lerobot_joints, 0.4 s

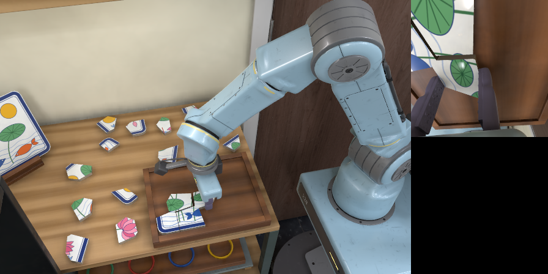R joints -18 27 -33 124 16 41 131, 463 -54 890, 1 1 -100, 9 -100 -1, 43. Torso joints 469. Base. Camera 568 486 1648, -14 -67 -73, -98 21 -1
{"j1.pos": -18.0, "j2.pos": 27.4, "j3.pos": -32.6, "j4.pos": 123.7, "j5.pos": 15.7, "j6.pos": 41.1, "j7.pos": 131.0, "grip.pos": 60, "t1.pos": 469.1, "forward.pos": 0.0, "left.pos": 0.0, "turn_left.pos": 0.0}

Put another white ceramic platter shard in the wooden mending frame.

{"j1.pos": -18.1, "j2.pos": 27.1, "j3.pos": -32.8, "j4.pos": 123.6, "j5.pos": 15.4, "j6.pos": 41.4, "j7.pos": 131.1, "grip.pos": 80, "t1.pos": 469.2, "forward.pos": 0.0, "left.pos": 0.2, "turn_left.pos": 0.0}
